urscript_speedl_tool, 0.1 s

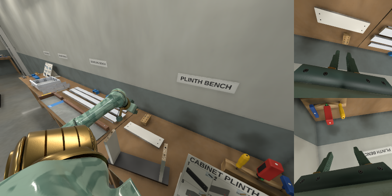R 488 275 150, 33 57 75, -91 -1 41, 66. L -86 409 515, 28 81 52, -85 -4 52, 22. Base. Head 49 31. Camera 704, 0 51 86, 100 0 0

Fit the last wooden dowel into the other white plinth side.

speedl(in_tool([0.000, 0.000, 0.000, 0.00, 0.00, 0.00]), a=5) # right
rq_move(103) # right
speedl(in_tool([0.031, -0.020, 0.151, -0.26, -0.42, -0.45]), a=5) # left
rq_move(204) # left
set_base([0.000, 0.000, 0.00])
set_head([0.00, 0.00])
